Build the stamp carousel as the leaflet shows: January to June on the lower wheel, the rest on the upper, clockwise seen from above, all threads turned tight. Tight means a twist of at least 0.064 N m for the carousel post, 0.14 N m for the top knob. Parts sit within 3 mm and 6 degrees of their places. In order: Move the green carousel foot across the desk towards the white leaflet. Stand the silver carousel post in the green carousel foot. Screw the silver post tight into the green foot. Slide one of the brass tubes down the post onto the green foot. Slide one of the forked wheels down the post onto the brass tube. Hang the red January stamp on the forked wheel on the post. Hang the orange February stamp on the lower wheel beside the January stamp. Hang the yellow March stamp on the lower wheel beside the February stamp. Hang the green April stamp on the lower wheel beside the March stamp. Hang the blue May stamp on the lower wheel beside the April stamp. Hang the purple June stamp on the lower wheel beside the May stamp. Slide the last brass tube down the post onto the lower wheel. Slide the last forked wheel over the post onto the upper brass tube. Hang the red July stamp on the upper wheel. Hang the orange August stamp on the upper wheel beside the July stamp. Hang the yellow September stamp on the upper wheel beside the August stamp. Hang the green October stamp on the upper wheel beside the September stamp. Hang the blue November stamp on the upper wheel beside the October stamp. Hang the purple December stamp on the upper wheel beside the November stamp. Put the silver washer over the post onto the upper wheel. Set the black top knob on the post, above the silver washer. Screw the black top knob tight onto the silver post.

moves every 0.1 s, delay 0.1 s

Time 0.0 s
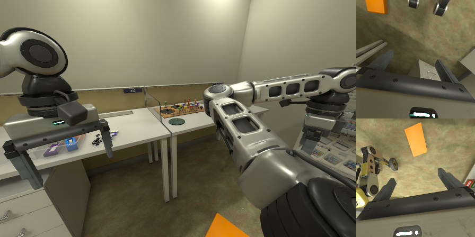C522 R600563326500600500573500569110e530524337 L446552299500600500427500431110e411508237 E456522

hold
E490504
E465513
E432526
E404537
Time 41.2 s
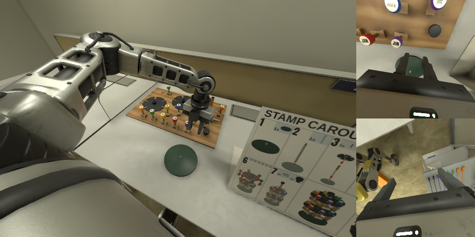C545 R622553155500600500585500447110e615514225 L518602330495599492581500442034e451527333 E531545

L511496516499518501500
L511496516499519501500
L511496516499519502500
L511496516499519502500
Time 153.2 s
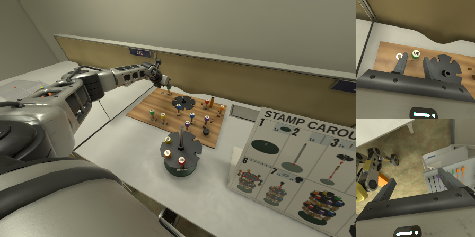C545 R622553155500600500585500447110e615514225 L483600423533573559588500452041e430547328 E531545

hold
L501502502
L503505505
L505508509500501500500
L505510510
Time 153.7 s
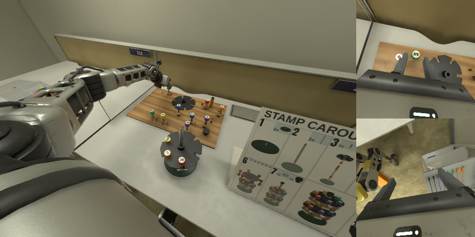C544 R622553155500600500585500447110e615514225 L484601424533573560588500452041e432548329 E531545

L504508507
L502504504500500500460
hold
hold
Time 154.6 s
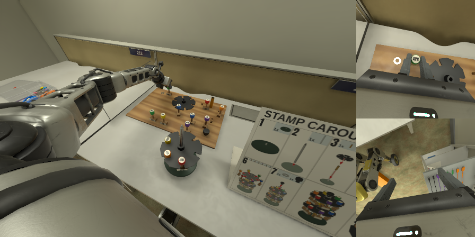C545 R622553155500600500585500447110e615514225 L485604427533573559587500451022e438550330 E531545

L501474495501504500500
L503473488500507500500
L504478478500512500500
L506483467500516499500
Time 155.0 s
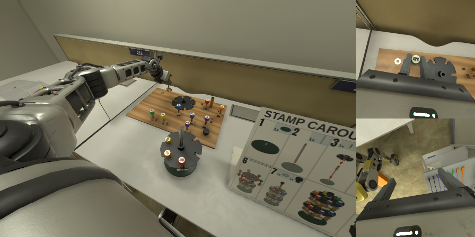C545 R622553155500600500585500447110e615514225 L486593424538573557583501445022e433546329 E531545

L507485460499518499500
L509484456499519500500e470491487
L510484454499519500500e473490487
L509484454500519500500
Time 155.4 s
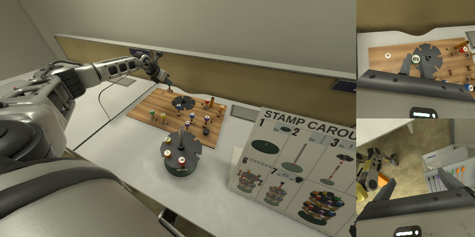C545 R622554155500600500585500447110e615515225 L489587406551573545566500425022e419543324 E531545

L509483454500520500500
L509484454499520500500
L509487454499520500500
L508491454500520500500
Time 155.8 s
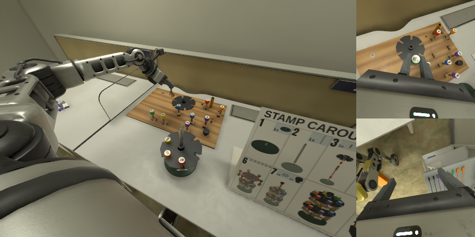C545 R622554155500600500585500447110e615515225 L492580386562573529542501409022e410539319 E531545

L509498454500519499500
L509506454499519499500
L509512455499520500500
L508515454499520500500
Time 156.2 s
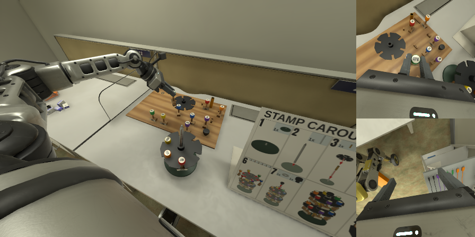C544 R622554155500600500585500447110e615515225 L496580366568573511515500401022e404538314 E531545

L508516454500519500500
L508515454500519500500
L508515454500519500500
L507516455499518500500
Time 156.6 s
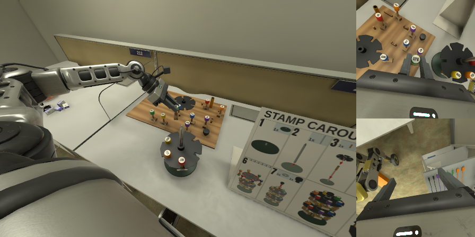C545 R622554155500600500585500447110e615515225 L499587347568573491486501401022e402539312 E531545

L507514459499514500500
L506512465500510500500
L504508476500506500500
L502504487
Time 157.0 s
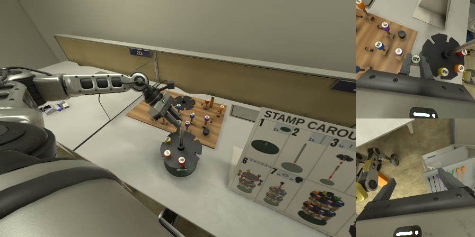C545 R622554155500600500585500447110e615515225 L502592330565573478467500405022e402541312 E531545

L501502495
hold
L500500500
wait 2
L500500498
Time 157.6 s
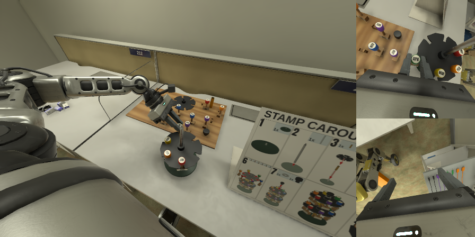C545 R622554155500600500585500447110e615515225 L502593328565573477467500406022e402541312 E531545

L500500495
L501500490
L502501487
L502501486
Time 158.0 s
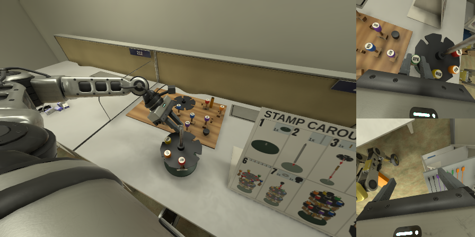C545 R622554155500600500585500447110e615515225 L502593325564573477467500406022e401541311 E531545

L501500487
L500500490500502500500
L498500494500504500500
L495500497500508500500
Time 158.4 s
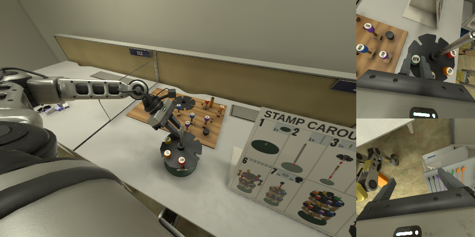C544 R622554155500600500585500447110e615515225 L503593320564573476465500406022e400540311 E531545

L492500499500511500500
L490500498500514500500
L489500496500517500500
L489500495500518500500
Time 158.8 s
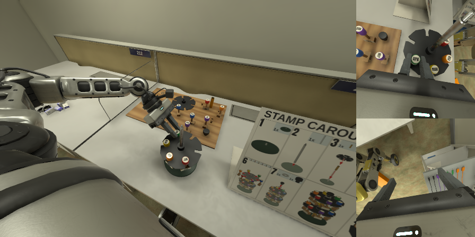C545 R622554155500600500585500447110e615515225 L499593319559573465449500414022e401541311 E531545

L490500494500518500500e507500507
L491500494500516500500
L492500494500514500500
L495500496500510501500
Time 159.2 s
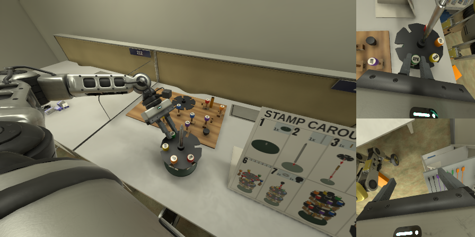C545 R622553155500600500585500447110e615514225 L495593316548573452429501430022e403541313 E531545

L497501498500506500500
L499502499500503500500
L500503500
hold
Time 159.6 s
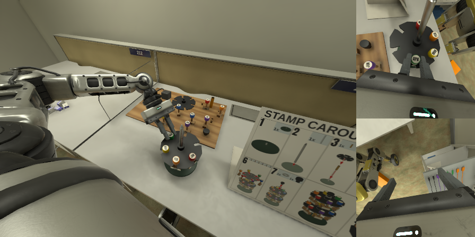C545 R622553155500600500585500447110e615514225 L494594315544573448423500436022e405542314 E531545

L501501500500500500518
hold
L500500500
hold
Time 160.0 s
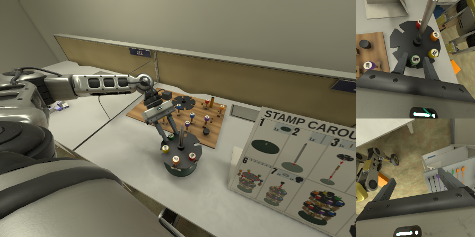C545 R622553155500600500585500447110e615514225 L494594316544573448423500436040e405542315 E531545

hold
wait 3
L497493504
L493486509
L492483515502498502500
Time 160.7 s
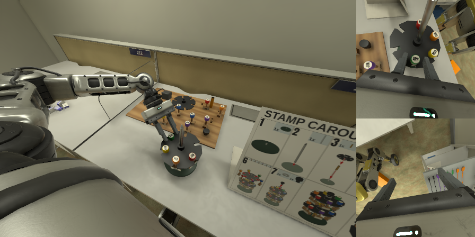C545 R622553155500600500585500447110e615514225 L493593316544573448423500436040e405542315 E531545

L493485519505497504500
L499492523508496507500
L505499527510495510500
L509503531511495511500
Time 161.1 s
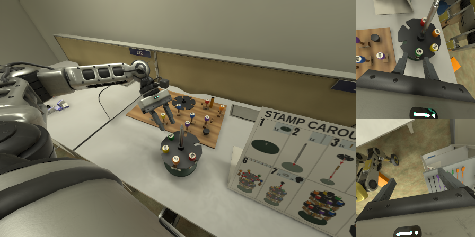C544 R622553155500600500585500447110e615514225 L491587324541579455426500433040e405540315 E531545

L509504535512494512500
L509505536512493513500
L509505536512494513500
L509504536512494513500
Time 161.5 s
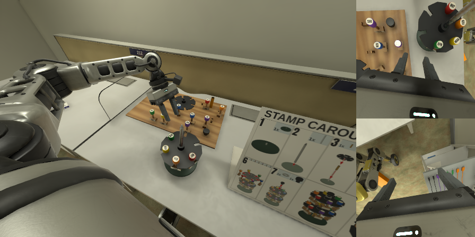C545 R622553155500600500585500447110e615514225 L495589339529592473432500426040e414541322 E531545

L509504536512494513500
L509504535511494514500
L509504535511494514500e533493513
L509504536511494514500
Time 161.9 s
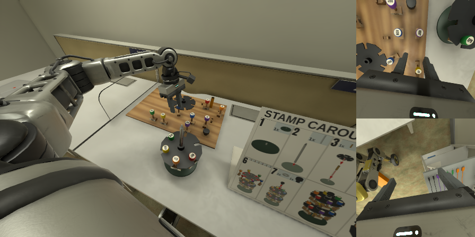C545 R622553155500600500585500447110e615514225 L499590354512599490439500421040e427540328 E531545

L508504535510493514500
L507505530509494514500
L505506525509495513500
L502510517507496511500
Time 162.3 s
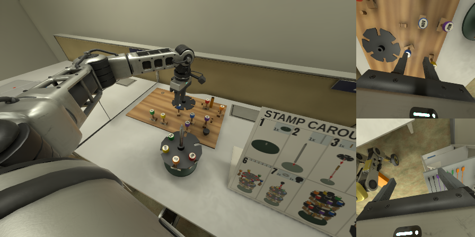C545 R622553155500600500585500447110e615514225 L502592369491599505447500415040e443538332 E531545

L499515510505497508500
L497515505
L498510502501499501500
L499505501
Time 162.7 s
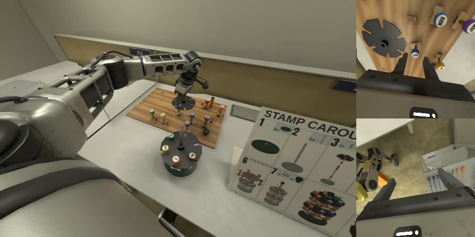C545 R622553155500600500585500447110e615514225 L502597374479597512451500413040e451539333 E531545

L500502500
hold
hold
hold
L499503500
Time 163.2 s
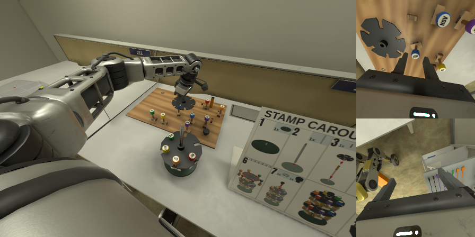C545 R622553155500600500585500447110e615514225 L502599374479597512452500412040e451539333 E531545

L498507501
L497513502
L497515502
L498512501
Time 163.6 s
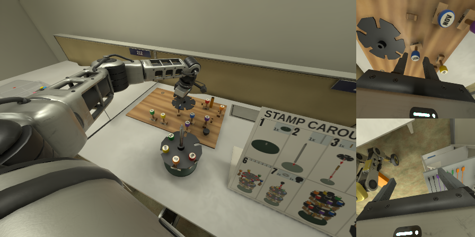C545 R622553155500600500585500447110e615514225 L501603375479597512452500412040e451541333 E531545

L499506501500501500460
hold
L500501500
hold
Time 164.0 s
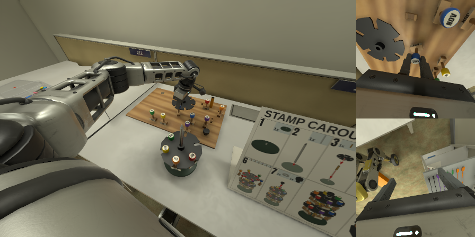C544 R622553155500600500585500447110e615514225 L501605375479597512451500413023e451542333 E531545

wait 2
L500492500
L500482499499499500500
L499476495499497500500
L498477487500495500500
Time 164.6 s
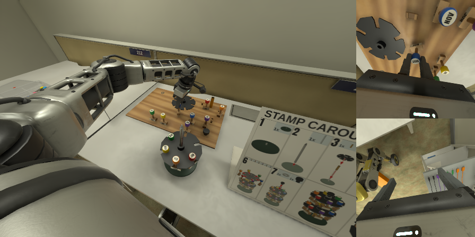C545 R622553155500600500585500447110e615514225 L501601375479597512451500413023e450541333 E531545

L496485475500491500500
L494493463500488501500
L494498455499486501500
L494499450499485500500
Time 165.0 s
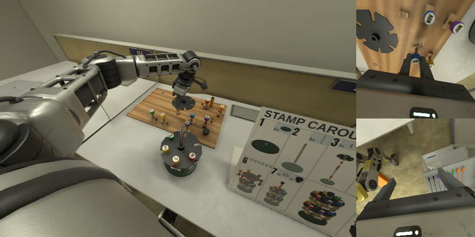C545 R622553155500600500585500447110e615514225 L499595365477597509463500407023e445538332 E531545

L493499449499485500500
L493499450499485500500
L500499456499486500500
L510499462500487500500e508496502
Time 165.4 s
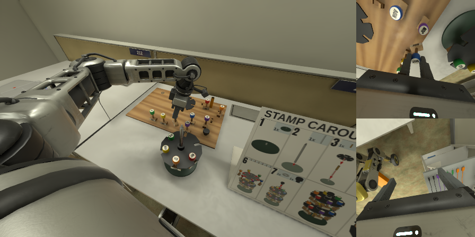C545 R622553155500600500585500447110e615514225 L496594343476597504484500401023e438540331 E531545

L523499469499489501500e523492505
L531499476499492500500e532495505
L526500484500495500500
L516500491
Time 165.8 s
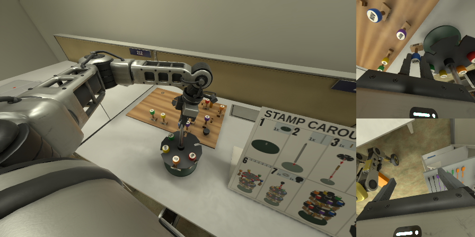C544 R622553155500600500585500447110e615514225 L504593330475597500500499400023e446538333 E531545

L507499496
hold
hold
hold
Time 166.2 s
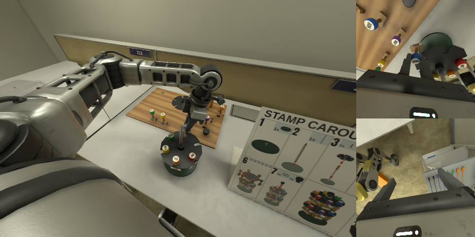C545 R622553155500600500585500447110e615514225 L508593327475597500502500400023e450538333 E531545

hold
L500501498
L499501495e500496500
L498501490e498490501
L496500487e498492500
L496501486
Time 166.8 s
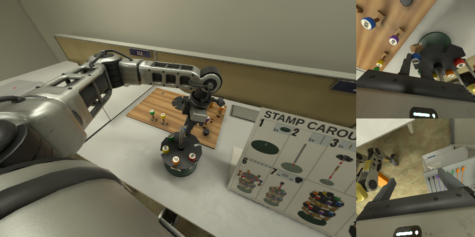C544 R622553155500600500585500447110e615514225 L508593325475597500501500400023e450536333 E531545

L497501488
L500502491
L505500494499499500500
L509500493
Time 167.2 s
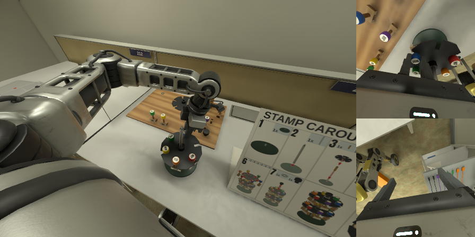C545 R622555155500600500585500447110e615515225 L507595320475597500502500400023e450537333 E531545

L512500492500498500500
L513500491
L512500489500498500500
L508500491
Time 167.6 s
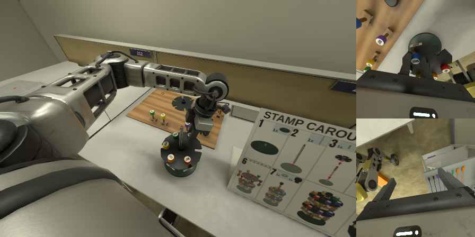C545 R622554155500600500585500447110e615515225 L512595316475597499504500400023e455538333 E531545

L505500494500499499500
L502502497
L500503499
hold
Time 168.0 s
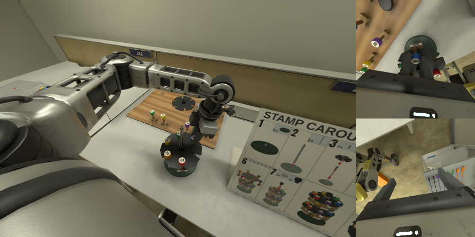C545 R622554155500600500585500447110e615515225 L514596313476597498506500400023e458538333 E531545

L500501501500500500518
hold
L500500500
hold
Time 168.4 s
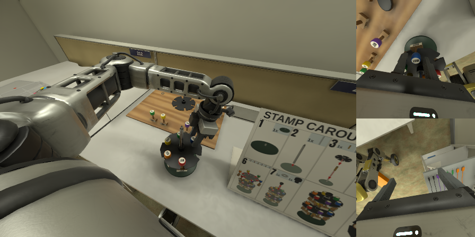C545 R622554155500600500585500447110e615515225 L514596314476597498506500400041e458539333 E531545

hold
hold
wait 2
L502492500
L503483501500499500500e505486500
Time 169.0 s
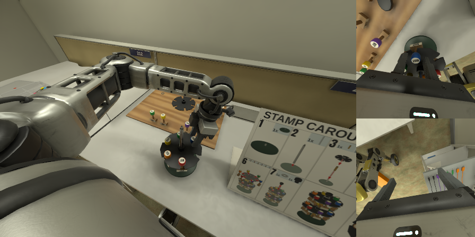C545 R622554155500600500585500447110e615515225 L514596313476597498506500400041e458539333 E531545

L504479505500498499500e501479501
L503481512500496497500e495483501
L499492522501493495500e483494501
L495502533501491493500
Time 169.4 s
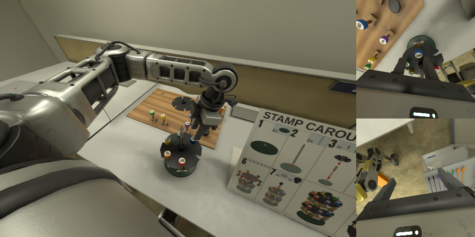C545 R622555155500600500585500447110e615515225 L515588317479598497510499400041e457533333 E531545

L492510541501489492500
L492511544502489491500
L492511539503489492500
L494511531503490492500
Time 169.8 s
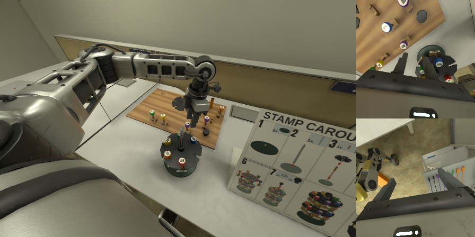C545 R622555155500600500585500447110e615515225 L512592334491600497526500403041e446534333 E531545

L497514520503492494500
L498517510502495496500
L499515503501497498500
L500509501
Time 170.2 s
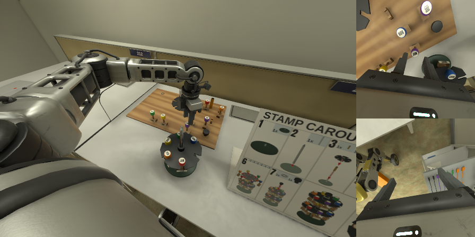C545 R622555155500600500585500447110e615515225 L511598342499600500536500407041e440537332 E531545

L500504500
hold
hold
L500500500
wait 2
L500504500
